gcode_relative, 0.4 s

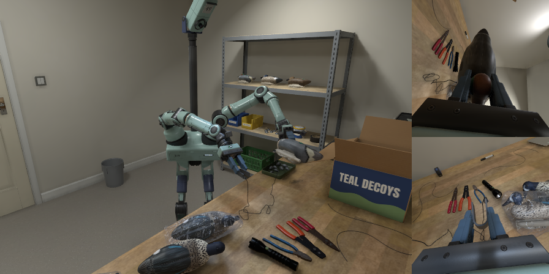R 650 196 964, 78 37 -50, 43 -90 0, 30. L 486 469 1019, 99 -14 -9, 7 -15 99, 38. Camera 1633 13 1430, -95 4 -31, 4 100 -1

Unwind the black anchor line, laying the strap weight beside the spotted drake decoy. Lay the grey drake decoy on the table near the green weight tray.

T1 G91 G1 X1.7 Y-1.3 Z-90.4 A-0.7 B1.3 C2.3 S20.0
T2 G91 G1 X-12.1 Y-0.5 Z-93.8 A4.9 B3.0 C-0.5 S0.0
